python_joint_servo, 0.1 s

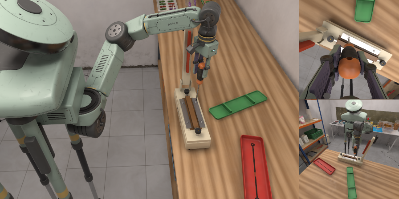R joints -72 118 73 84 -118 -108 -49, 680 198 242, 0 0 -100, 47 -88 0, 31. Torso joints 603. Base. Camera 438 -662 889, 2 73 -68, 100 -4 -1
arm.servo_j([-1.262, 2.064, 1.270, 1.466, -2.056, -1.886, -0.853])
arm.gripper.move(0.031)
torso.move(0.603)
base.move(0.000, 0.000, 0.000)

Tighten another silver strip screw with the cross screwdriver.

arm.servo_j([-1.264, 2.058, 1.263, 1.465, -2.050, -1.893, -1.340])
arm.gripper.move(0.022)
